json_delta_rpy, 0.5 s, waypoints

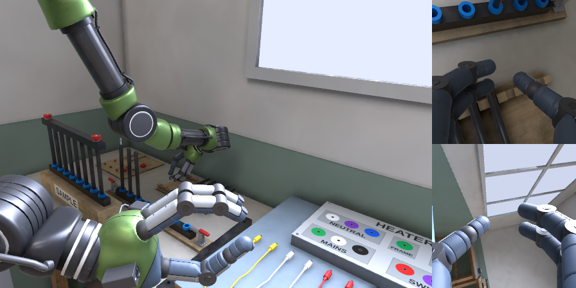R 405 -220 422, 97 0 25, -25 0 97, 30, tips 0 -24 146, 12 23 147, -12 23 147. L 296 571 111, -61 -5 -79, -36 91 22, 18, tips 0 18 145, 12 -17 146, -12 -17 146. Base. Camera 357 -504 619, 8 94 -34, 100 -8 3

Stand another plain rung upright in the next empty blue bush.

{"right": {"position": {"x": -0.1, "y": 0.1, "z": 0.1}, "thumb": {"thumb_x": 0.0, "thumb_y": -0.3, "thumb_z": 0.2}, "index": {"index_x": 0.0, "index_y": 0.3, "index_z": 0.1}, "middle": {"middle_x": 0.0, "middle_y": 0.3, "middle_z": 0.1}}, "left": {"position": {"x": 41.4, "y": 37.1, "z": -27.1}, "rotation": {"roll": 4.1, "pitch": -30.6, "yaw": 14.6}, "thumb": {"thumb_x": 0.0, "thumb_y": 0.3, "thumb_z": 0.1}, "index": {"index_x": 0.0, "index_y": 0.2, "index_z": 0.0}, "middle": {"middle_x": 0.0, "middle_y": 0.5, "middle_z": 0.0}}}
